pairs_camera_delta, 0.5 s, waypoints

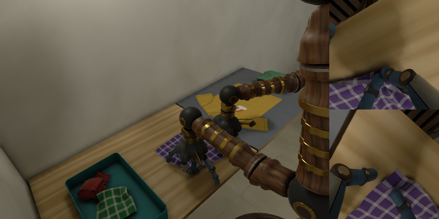R 287 172 1035, 8 82 57, -85 35 -39, 41, tips 0 -30 179, 146 0 157, 0 30 179, -140 0 163. L 114 260 924, 7 82 57, -54 51 -67, 0, tips 0 7 180, 116 0 177, 1 -11 180, -116 0 177. Base. Camera 778, -8 -82 -57

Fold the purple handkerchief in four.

R: position x=-2 y=-12 z=-8 grip=+43 thumb thumb_x=+0 thumb_y=-22 thumb_z=+0 index index_x=+0 index_y=+0 index_z=+0 middle middle_x=+0 middle_y=+22 middle_z=+0 ring ring_x=-3 ring_y=+0 ring_z=-3 | L: position x=-2 y=+1 z=-4 grip=+81 thumb thumb_x=+0 thumb_y=+45 thumb_z=-1 index index_x=+27 index_y=+0 index_z=-18 middle middle_x=-1 middle_y=-40 middle_z=-1 ring ring_x=-30 ring_y=+0 ring_z=-19 | base forward=+0 left=+0 turn_left=+0.0
